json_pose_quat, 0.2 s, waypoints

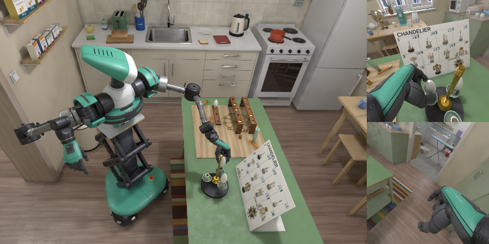R 329 -397 379, 12 22 -97, 87 -49 -1, 42, tips 15 8 124, 15 86 125, 6 44 75, -10 40 66, -21 39 59. L 680 207 184, 34 -37 -87, -68 -73 4, 18, tips 16 -24 124, 15 -68 125, 7 -45 63, -10 -43 56, -22 -42 51. Base. Camera 1079 -602 1278, -49 55 -68, 73 69 4
{"right": {"position": [0.329, -0.397, 0.379], "rotation": [0.066, -0.858, -0.498, -0.106], "gripper": 0.042, "thumb": [0.015, 0.008, 0.124], "index": [0.015, 0.086, 0.125], "middle": [0.006, 0.044, 0.075], "ring": [-0.010, 0.040, 0.066], "little": [-0.021, 0.039, 0.059]}, "left": {"position": [0.680, 0.207, 0.184], "rotation": [0.113, 0.902, -0.348, 0.231], "gripper": 0.018, "thumb": [0.016, -0.024, 0.124], "index": [0.015, -0.068, 0.125], "middle": [0.007, -0.045, 0.063], "ring": [-0.010, -0.043, 0.056], "little": [-0.022, -0.042, 0.051]}, "base": [0.000, 0.000, 0.000]}

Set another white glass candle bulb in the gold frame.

{"right": {"position": [0.328, -0.397, 0.379], "thumb": [0.015, 0.008, 0.125]}, "left": {"position": [0.678, 0.208, 0.181], "gripper": 0.002, "thumb": [0.017, -0.041, 0.120], "index": [0.017, -0.051, 0.121], "ring": [-0.010, -0.043, 0.055], "little": [-0.021, -0.042, 0.051]}}
